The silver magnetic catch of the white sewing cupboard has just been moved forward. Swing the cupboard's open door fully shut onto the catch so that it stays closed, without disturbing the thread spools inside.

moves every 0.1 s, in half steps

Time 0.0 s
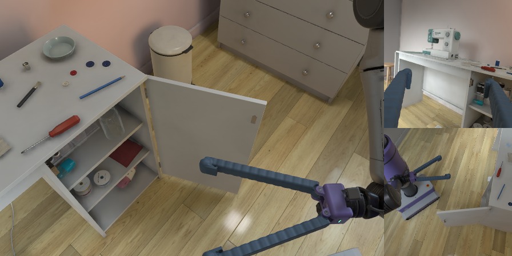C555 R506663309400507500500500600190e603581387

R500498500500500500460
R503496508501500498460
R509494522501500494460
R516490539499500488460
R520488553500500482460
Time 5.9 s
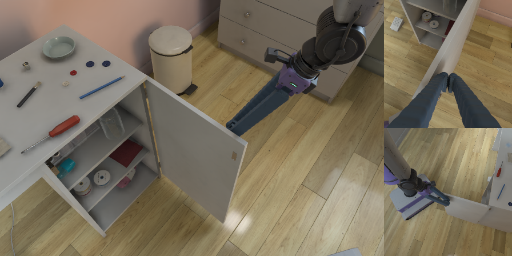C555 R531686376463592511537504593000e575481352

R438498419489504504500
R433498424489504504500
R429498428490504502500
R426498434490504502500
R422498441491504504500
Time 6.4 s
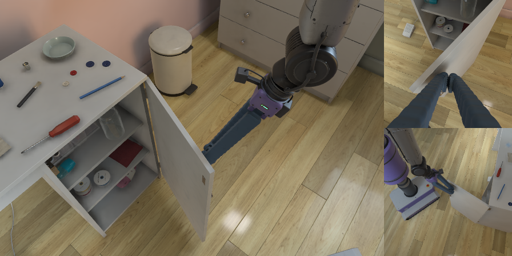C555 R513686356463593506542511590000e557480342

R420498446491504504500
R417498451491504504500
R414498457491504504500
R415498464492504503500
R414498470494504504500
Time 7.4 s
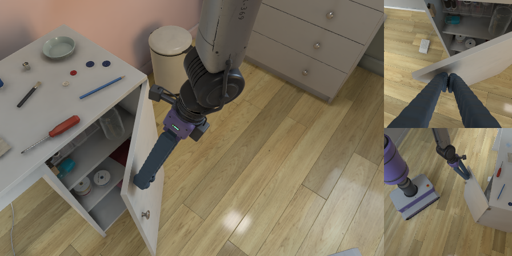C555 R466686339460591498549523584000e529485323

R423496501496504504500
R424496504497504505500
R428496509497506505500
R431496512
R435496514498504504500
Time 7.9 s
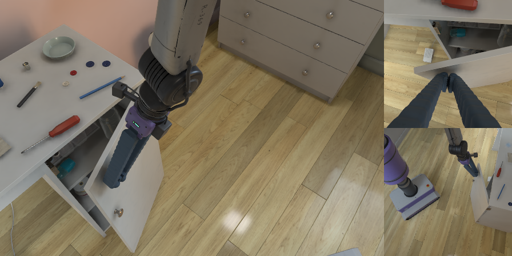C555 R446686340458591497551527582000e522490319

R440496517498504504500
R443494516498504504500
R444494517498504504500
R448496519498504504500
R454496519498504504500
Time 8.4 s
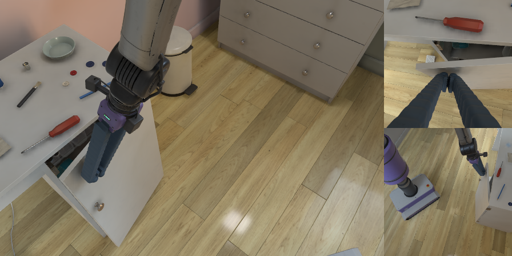C555 R431686344457590496554529579000e518495319

R459494520
R463494520501502503500
R464496518501504503500
R469496518
R474494516498502504500
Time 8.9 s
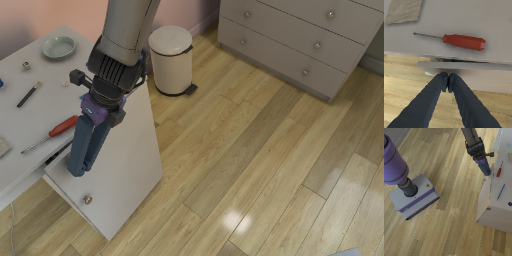C555 R422686349456590497556530577000e515500319

R478494513
R481496511
R484496510501502503500
R489496508
R493496505
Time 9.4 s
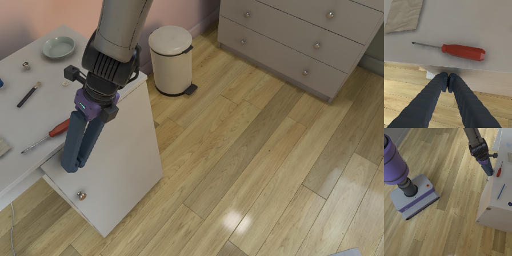C555 R417686351455589496556532577000e514502320

hold
hold
R508494493501500498540
R522494482501500498540
R541490467500500496540
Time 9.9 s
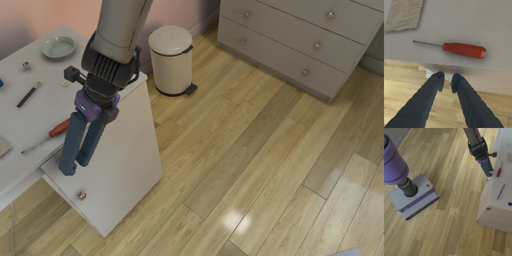C555 R419686349455589497556531576034e514500319

R555488458501500494540
R563480451501500494540
R565476447499498493540
R557476455499498493540
R545480464499500493540
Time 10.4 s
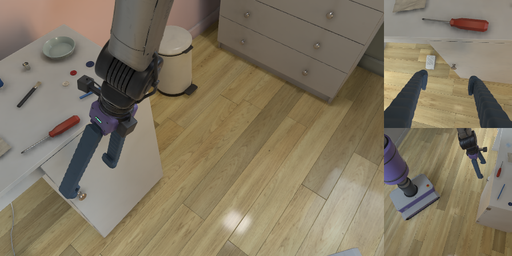C555 R434681338459591498558528577122e518488312

R527488478498500495540
R512494490497498496540
R504500497499498497530
hold
hold
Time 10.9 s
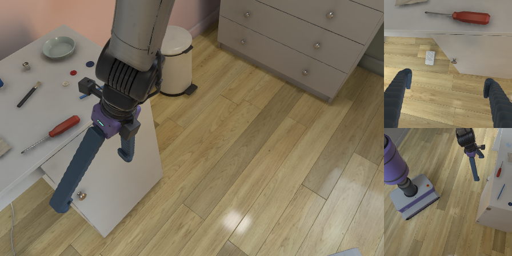C555 R437680335462592497558526577189e519486311

hold
hold
hold
hold
hold
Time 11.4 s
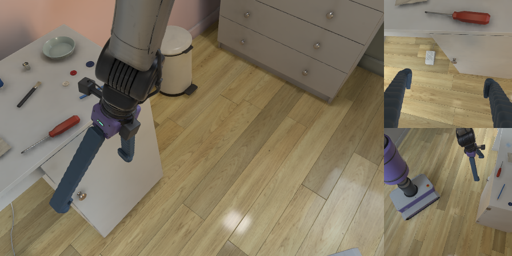C555 R437680335462592497558526577189e519486311

hold
hold
hold
hold
hold
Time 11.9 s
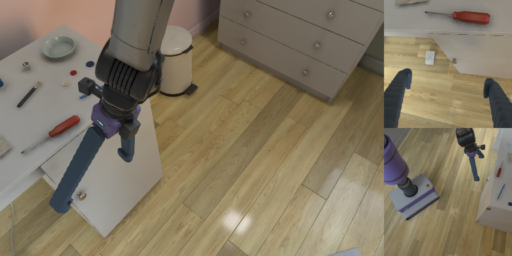C555 R437680335462592497558526577189e519486311

done
